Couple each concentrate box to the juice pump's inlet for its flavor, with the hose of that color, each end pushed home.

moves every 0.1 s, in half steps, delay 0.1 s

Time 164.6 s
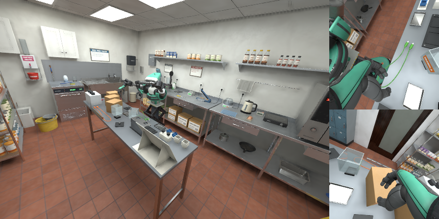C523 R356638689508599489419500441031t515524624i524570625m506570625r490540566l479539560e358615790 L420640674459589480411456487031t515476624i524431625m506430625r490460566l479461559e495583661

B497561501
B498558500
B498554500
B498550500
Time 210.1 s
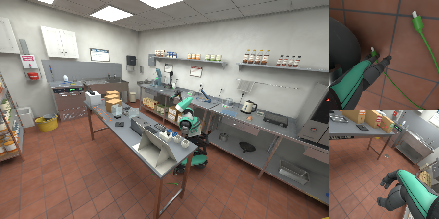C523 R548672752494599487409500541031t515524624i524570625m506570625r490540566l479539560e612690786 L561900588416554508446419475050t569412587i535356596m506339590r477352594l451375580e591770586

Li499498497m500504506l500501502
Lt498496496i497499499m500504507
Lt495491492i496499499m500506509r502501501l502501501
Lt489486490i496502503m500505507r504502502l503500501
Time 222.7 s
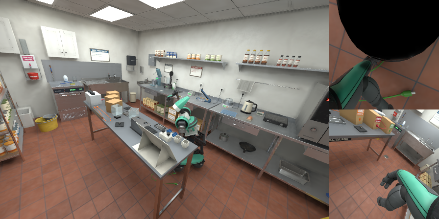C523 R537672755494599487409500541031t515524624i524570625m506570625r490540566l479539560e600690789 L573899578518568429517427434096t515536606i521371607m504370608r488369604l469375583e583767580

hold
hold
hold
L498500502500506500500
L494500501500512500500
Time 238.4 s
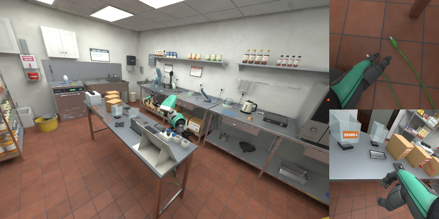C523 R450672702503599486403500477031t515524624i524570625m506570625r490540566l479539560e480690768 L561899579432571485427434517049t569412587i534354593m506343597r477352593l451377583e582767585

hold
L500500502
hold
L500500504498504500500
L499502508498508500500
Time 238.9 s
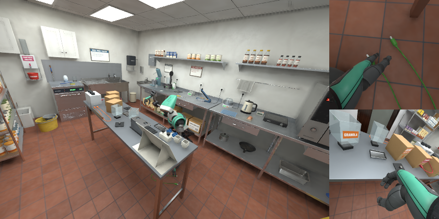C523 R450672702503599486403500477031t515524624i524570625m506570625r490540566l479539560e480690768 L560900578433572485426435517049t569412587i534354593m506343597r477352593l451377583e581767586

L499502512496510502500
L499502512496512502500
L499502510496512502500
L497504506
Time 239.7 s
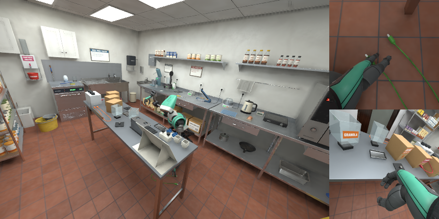C523 R450672702503599486403500477031t515524624i524570625m506570625r490540566l479539560e480690768 L560902581431571489429435526049t569412587i534354593m506343597r476352593l451377583e581769591

L502508500
L500508500m498500501
L500508500500500500500r502500501
L500506502e489506529
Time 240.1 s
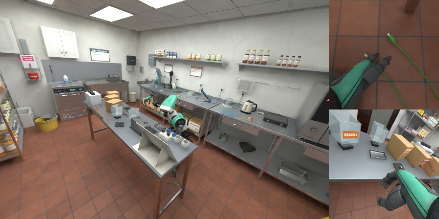C523 R450672702503599486403500477031t515524624i524570625m506570625r490540566l479539560e480690768 L560904581431572489429435526049t569412587i534354593m508342597r475352593l451377583e579770596

L500504502m497501501r503500501e491504525
Lm496501501e494502515
Lm495501501
Lr504499500
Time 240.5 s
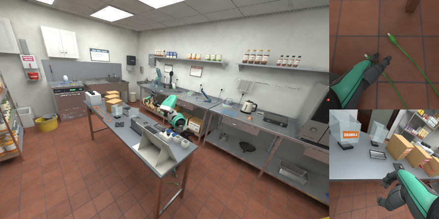C523 R450673702503599486403500477031t515524624i524570625m506570625r490540566l479539560e480690768 L560905581431572489428436526048t569412587i534354593m508344599r475353594l451377583e577772601

Lm494499499
Lm494499498
L496498502500500502500m493499498r504498498
L496496502r505498498
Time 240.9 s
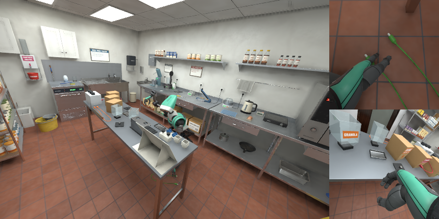C523 R450673702503599486403500477031t515524624i524570625m506570625r490540566l479539560e480690768 L560905581432572489428436526048t569412587i534354593m508344599r476353595l451377583e577772601

L494494501500500500500m492499497
L494492499m492498496
L494490497500500498500r506499499
L494488499500500496500m493497494r506500500
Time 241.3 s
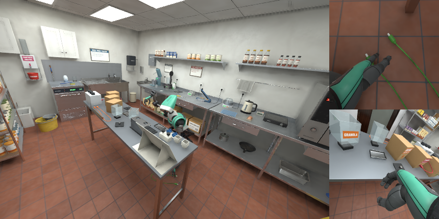C523 R450672702503599486403500477031t515524624i524570625m506570625r490540566l479539560e480690768 L560904581432573489427437526048t569412587i534354593m507345600r475352592l451377583e578771597

L494488499501500494500m492497494r507500500
L494488499501500492500m492496492
L494488499501500492500m492496491r507497496
L494488501501502494500m492495490r508497495
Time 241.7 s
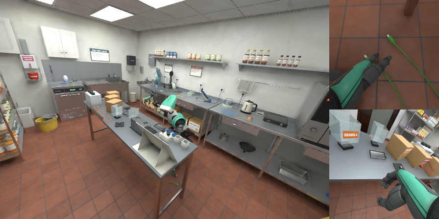C523 R450672702503599486403500477031t515524624i524570625m506570625r490540566l479539560e480690768 L558902581436576489424440526049t569412587i534354593m507343598r475354596l451377583e578769590

L498492502500502496500r508496494
Lm492500498r508496493
L500500500m493503504r507495491
Lm493505508r506494489
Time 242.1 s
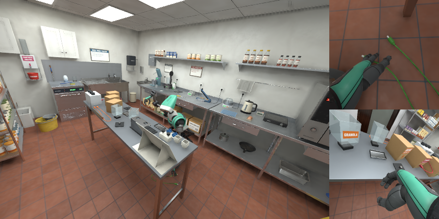C523 R450672702503599486403500477031t515524624i524570625m506570625r490540566l479539560e480690768 L558901581438578490423442527051t569412587i534354593m505338587r477354596l451377583e577767586

Lm493506510r506493488
Lm493506510r506494489
Lr507495492
Lm492504506r508496495
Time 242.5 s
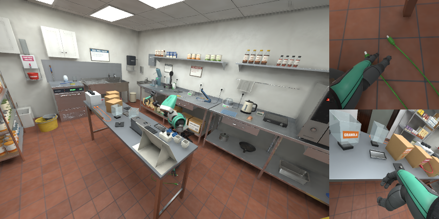C523 R450672702503599486403500477031t515524624i524570625m506570625r490540566l479539560e480690768 L558901581438578490423442527049t569412587i534354593m507341595r475349586l451377583e577767587

Lm491502504r509496496
Lr509499500
Lr508501504
Lm494498497r506503507
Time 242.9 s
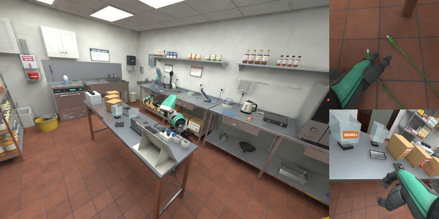C523 R450672702503599486403500477031t515524624i524570625m506570625r490540566l479539560e480690768 L558901581438578490423442527047t569412587i534354593m504346602r478344580l451377583e577767587

Lr506505509
Lm495496494r506509515
Lm495495492r506510516
Lm494494492r506510515
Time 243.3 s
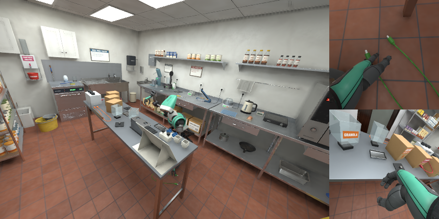C523 R450672702503599486403500477031t515524624i524570625m506570625r490540566l479539560e480690768 L558901581438578490423442527047t569412587i534354593m506347603r477348587l451377583e577767587

Lm493494490r506508511
Lm493495491r506505506
Lm503499498r497498497
Lm506500500r495495494
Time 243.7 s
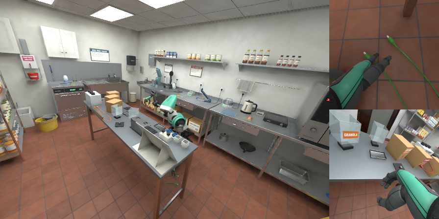C523 R450672702503599486403500477031t515524624i524570625m506570625r490540566l479539560e480690768 L558901581438578490423442527049t569412587i534354593m499343597r483357600l451377583e577767587

Lr495495494
hold
L502498498500498502500i500504505m501503503r499504505l501503504
L506496497500494504500
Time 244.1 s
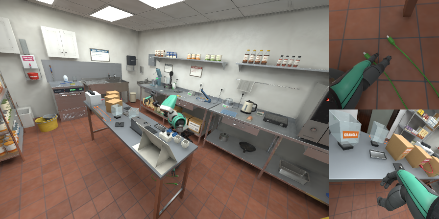C523 R450672702503599486403500477031t515524624i524570625m506570625r490540566l479539560e480690768 L558901581438578490423442527048t569412587i534354593m505345601r478352594l451377583e577767587

L511496495499492506500i500504505
L509496495499490506500m500499499
L509494493499490506500i500499499m500494493r500497496l499497496
L511494495499490508500t499500500i499500500m500496495r500498497l499498497
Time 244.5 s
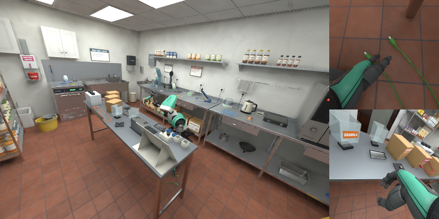C523 R450672702503599486403500477031t515524624i524570625m506570625r490540566l479539560e480690768 L559900580436575486424439522043t569412587i534358599m506350606r477356599l452380587e579767586

L511494495499492508500t497498499i500502502m500501500r500501500l500499499
L508496497499492506500t496497499i499504504m500505505r500502502l501502502
L504502496500494504500t495496498i500504504m500507507r500501501
L502508498t495497498i499505505m500508508r500500499l500502502
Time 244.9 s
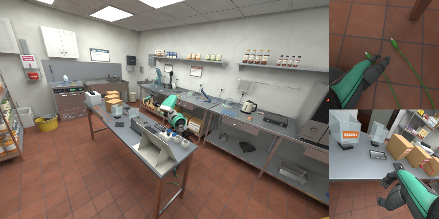C523 R450672702503599486403500477031t515524624i524570625m506570625r490540566l479539560e480690768 L561899579433572482426436518040t565410586i533361601m506350606r478360603l452381588e582767586

L500512500t504503501i500498498m500498498r500497497l500500499
L500512500m500495495
L500512502i501496496l500499499
L500512500
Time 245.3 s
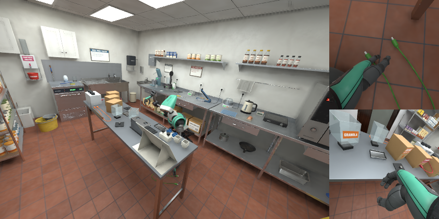C523 R450672702503599486403500477031t515524624i524570625m506570625r490540566l479539560e480690768 L561901579433572481426435518042t568411586i533360601m506350606r478358601l452381587e581768590

L500512500
L500510500
L502508502
L502506500
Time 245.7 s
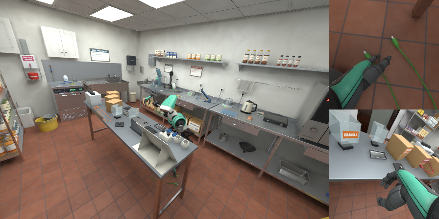C523 R450672702503599486403500477031t515524624i524570625m506570625r490540566l479539560e480690768 L561903579433572481426435518043t568412586i534359600m506349605r478357600l452380587e579770595

hold
hold
hold
Lm500499499
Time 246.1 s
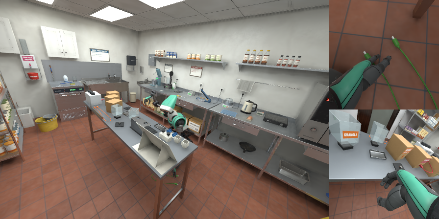C523 R450673702503599486403500477031t515524624i524570625m506570625r490540566l479539560e480690768 L562904579434572481425436517043t568412586i534359600m506350606r478357600l452380587e578771599

L498498500
Lm499498498
Lm499497497
hold
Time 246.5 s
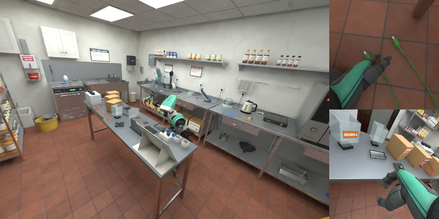C523 R450673702503599486403500477031t515524624i524570625m506570625r490540566l479539560e480690768 L562904579434573481425437517043t568412586i534359600m506350606r478357600l452380587e578771599

Lm499499499
Lt498496496i498499499m499499498
Lt495491493i495498498r501499499l501499500
Lt490487490i494498498m498498497r503499498l504498499
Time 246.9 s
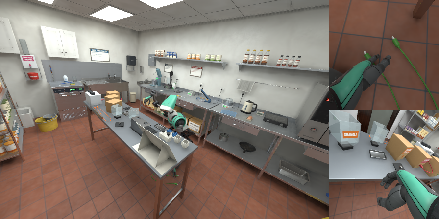C523 R450673702503599486403500477031t515524624i524570625m506570625r490540566l479539560e480690768 L562904579434573481425437517041t568410584i533359599m506350606r478357600l452380587e578771599

Lt489488492i495498498m498497496r504499498l507497498
Lt493493495l507498498
Lt495497498m498497497r502497497
Lm498497497r502497496
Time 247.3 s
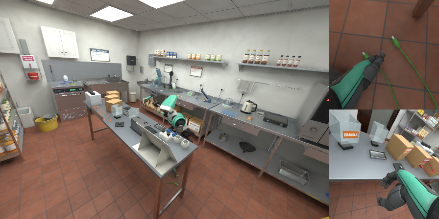C523 R450673702503599486403500477031t515524624i524570625m506570625r490540566l479539560e480690768 L561904579434572481425436517029t557397575i527356597m506349604r481358602l460378586e578771598

Lr502497496
Lm498497498r502497496
Lt500499500
Lm498499499r501496495
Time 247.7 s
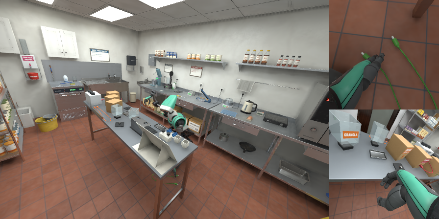C523 R450672702503599486403500477031t515524624i524570625m506570625r490540566l479539560e480690768 L561904579433572481426435518031t555397575i527356597m505346601r482357600l460377585e578771598

Lm498501501r501497494
Lm497503503r501497494
L506500501500500496500m497503503r502497494
L514502499501500492500m497497496r502496493
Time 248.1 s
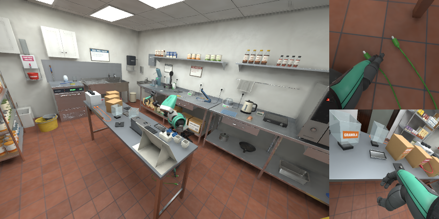C523 R450672702503599486403500477031t515524624i524570625m506570625r490540566l479539560e480690768 L562904579433572481426435518028t555396575i527356597m505349605r482356599l460377585e578771598

L528504499500500484500r502495492
L542504500501500476500m497494492r502495491
L554504502501500468500m497496494r502496492
L562502500500500462500m497497494r502495490
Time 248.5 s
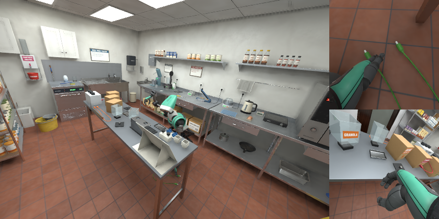C523 R450672702503599486403500477031t515524624i524570625m506570625r490540566l479539560e480690768 L569905579443580481418446517029t555396575i527356597m505348604r482354596l460377585e578771597

L566496503500502460500m497497494r502495490
L570490499500500460500m498497494r502497493
L573480496502500458500m499497494r502499497
L572472500502500458500m500500498r500502503
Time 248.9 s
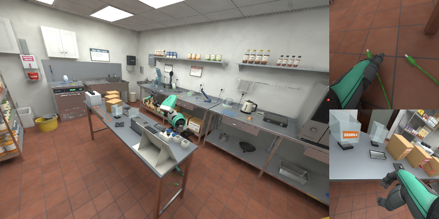C523 R450672702503599486403500477031t515524624i524570625m506570625r490540566l479539560e480690768 L584905579468593482406471517030t555396575i527356597m502347603r483349586l460377585e578771596

L571464493502500458500m502498497r499504508
L571458493500500460500m502498498r498504508
L570450489500500460500r499503506
L570444489500502460500m501498498r500502504
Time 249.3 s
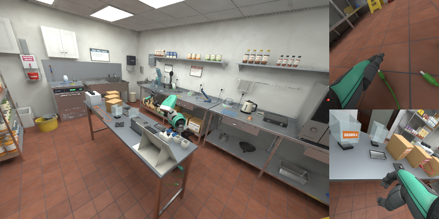C523 R450672702503599486403500477031t515524624i524570625m506570625r490540566l479539560e480690768 L600897578496598483401499517030t555396575i527356597m504347603r482352593l460377585e581768589

L568440487500500460500m500498498r500502504
L568434489500500460500r500502503
L562432488500500462500
L554436488502500464500
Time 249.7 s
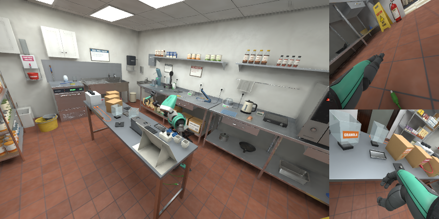C523 R450672702503599486403500477031t515524624i524570625m506570625r490540566l479539560e480690768 L615884576524596484405526517030t555396575i527356597m504345601r482355597l460377585e584764582

L539448488501500472500
L527460491500500480500
L517476494499500488500
hold
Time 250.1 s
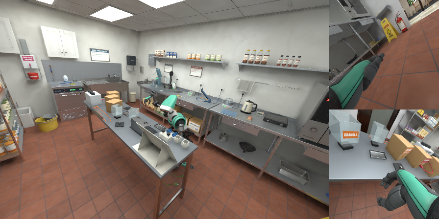C523 R450672702503599486403500477031t515524624i524570625m506570625r490540566l479539560e480690768 L623874575541590485411543517030t555396575i527356597m504346601r482355597l460377585e587761577

L502498498
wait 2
L496506502500500504500
L488518503499500508500
L475532505498500516500
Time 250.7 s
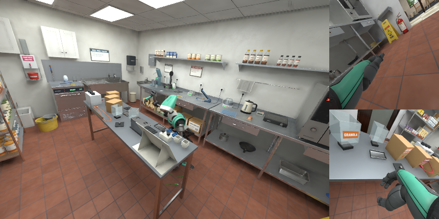C523 R450672702503599486403500477031t515524624i524570625m506570625r490540566l479539560e480690768 L624874574541590485412543517030t555396575i527356597m504346601r482355597l460377585e587761576

L463540508499500524500
L451548511499500532500
L442554512500500538500
L434554513500500540500
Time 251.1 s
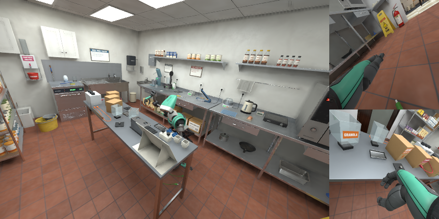C523 R450672702503599486403500477031t515524624i524570625m506570625r490540566l479539560e480690768 L616882576527595484406529517030t555396575i527356597m504346601r482355597l460377585e585763579

L432548511500500542500
L429544511500500542500
L431538509500500540500
L427530508498500540500
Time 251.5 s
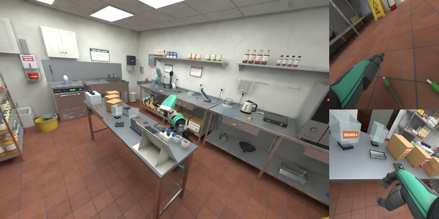C523 R450672702503599486403500477031t515524624i524570625m506570625r490540566l479539560e480690768 L601893578498599484401501517030t555396575i527356597m504346601r482355597l460377585e584765582

L427524508498500540500
L427516506500500542500
L429508503500500542500e497496492
L432500501500500540500e501494486
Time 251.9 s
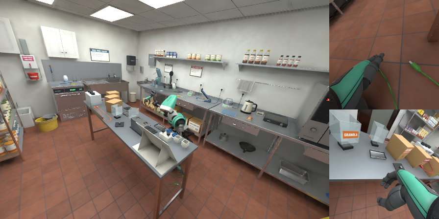C523 R450672702503599486403500477031t515524624i524570625m506570625r490540566l479539560e480690768 L585898579470594482405473517030t555396575i527356597m504346601r482355597l460377585e583765583

L432492499500500540500
L450490499499500530500
L476494498498500516500
L496498500
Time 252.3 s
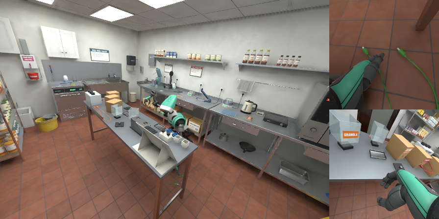C523 R450673702503599486403500477031t515524624i524570625m506570625r490540566l479539560e480690768 L570897579447583482415450517030t555396575i527356597m504346601r482355597l460377585e584764581

hold
hold
B495501500
B482505500
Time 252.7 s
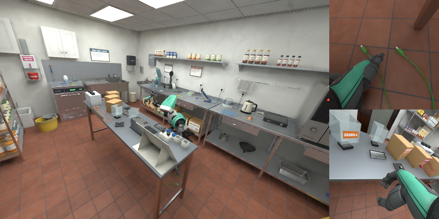C523 R450672702503599486403500477031t515524624i524570625m506570625r490540566l479539560e480690768 L570897579445582482417448518030t555396575i527356597m504346601r482355597l460377585e585764581

B468508500
B462510500
B468508500
B483505500
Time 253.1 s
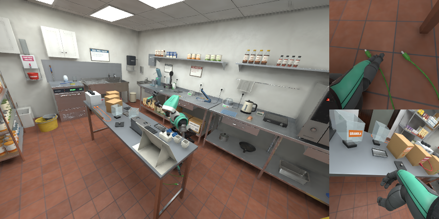C523 R461672703503599486403500477031t515524624i524570625m506570625r490540566l479539560e490690769 L581897581445582482417448518030t555396575i527356597m504346601r482355597l460377585e595764583

hold
hold
hold
hold
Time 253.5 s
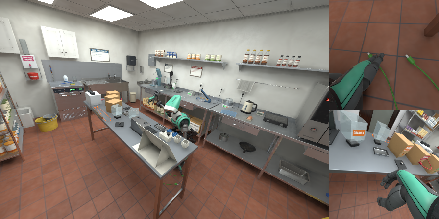C523 R464673704504599486403500477031t515524624i524570625m506570625r490540566l479539560e495690770 L585897582445582482416448518030t555396575i527356597m504346601r482355597l460377585e600764583

hold
hold
hold
hold
